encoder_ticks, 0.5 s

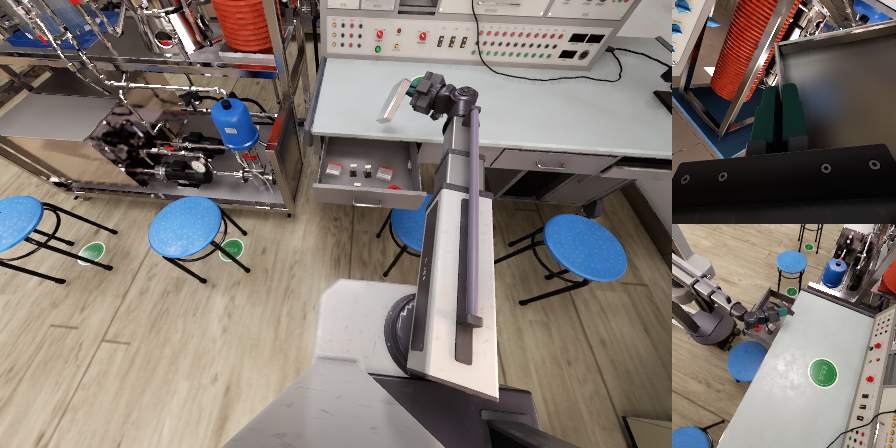R joints 11 86 108 78 -61 -126, 751 20 173, 64 75 -18, -64 40 -66, 4. Torso joints 515. Camera 19 176 597, 47 4 -88, 9 -100 0
2177,86,108,2940,1353,613,4,515

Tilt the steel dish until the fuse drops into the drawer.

2137,81,103,2806,1369,578,0,515
